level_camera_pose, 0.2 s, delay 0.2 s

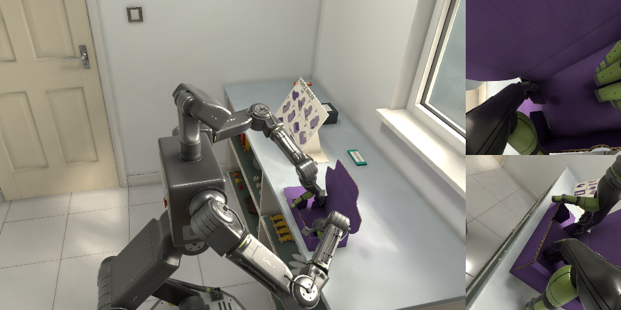R 341 1127 1074, 13 99 1, -18 1 98, 88, tips 15 -5 125, 21 98 125, 4 98 125, -12 99 122, -28 98 106. L 304 1096 1240, -35 94 4, -83 -29 -47, 96, tips 15 26 115, 23 -120 116, 2 -121 116, -12 -120 113, -28 -117 93. Base. Camera 1905, 1 56 83, 100 -1 0
R585782518513599501482501598088t500500500i500500500m500500500r500500500l500500500 L576774560465594504417471453096t500500500i500500500m500500500r500500500l500500500 B500500500

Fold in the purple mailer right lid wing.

R585783518513599499482503598087t500501500i501498501 L575764560465594505416472453096i493505502m506499499
